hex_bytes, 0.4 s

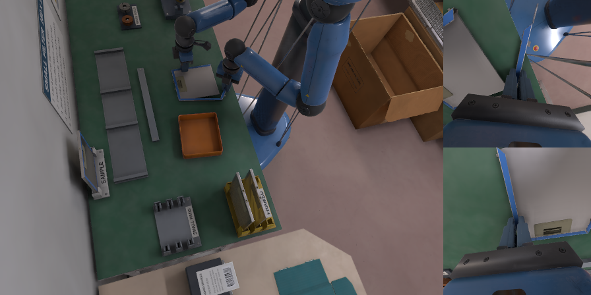R -32 1064 847, 0 100 0, 26 0 -97, 9. L 145 1068 764, -1 100 -1, 94 0 -35, 9. Base. Camera 1082, 11 90 41, 99 -12 0

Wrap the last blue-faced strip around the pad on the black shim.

8047FF800800800800FFF90F6DE8007F57FE5F7FED800800800
